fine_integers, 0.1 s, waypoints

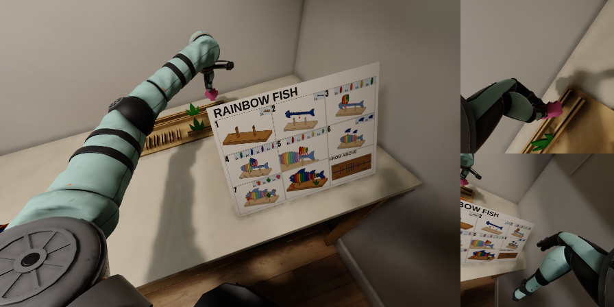R 422 -59 1177, -1 0 -100, 100 0 -1, 81, tips 13 -11 103, 18 88 105, 3 89 106. L 710 476 886, -8 12 -99, -77 -64 -2, 1, tips 12 -32 105, 18 -44 106, 3 -47 105. Base. Head 30 37. Camera 202 45 1251, 51 40 -76, 48 -87 -13
42192,-5886,117736,-22193,-22142,69,8060,1272,-1067,10319,1791,8812,10459,302,8919,10566,70962,47647,88627,-27723,13013,1852,109,1225,-3154,10509,1777,-4381,10590,303,-4664,10523,0,0,0,5234,6469

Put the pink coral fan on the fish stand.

42185,-5854,117743,-22224,-22171,12,8060,1262,-1058,10265,1790,8906,10448,307,8850,10559,70980,47630,93775,-27171,15052,2517,55,1295,-3720,10344,1772,-4329,10470,313,-4573,10523,38,44,3,5144,6469
